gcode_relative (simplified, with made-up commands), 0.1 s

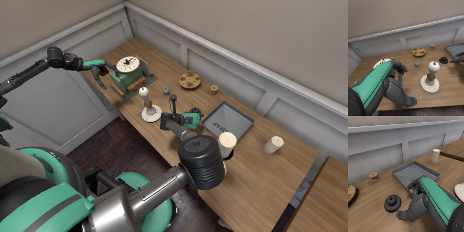R 589 -183 77, 59 23 -77, 36 -93 0, 43, tips 15 7 124, 15 86 126, 6 44 74, -10 40 66, -21 39 59. L 470 199 268, -1 -41 -91, -100 0 1, 78, tips 15 0 125, 23 -93 125, 6 -93 125, -10 -40 66, -21 -39 60. Base. Camera 174 -375 794, 42 33 -84, 51 -86 -8

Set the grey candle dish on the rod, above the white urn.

T1 G91 G1 X5.5 Y1.6 Z-4.2 A0.0 B0.0 C0.0 S40.7
T1 M100 (thumb) -0.3 2.9 0.3
T1 M100 (index) 0.0 -1.7 -0.2
T2 G91 G1 X0.0 Y0.0 Z0.0 A0.0 B0.0 C0.0 S77.8
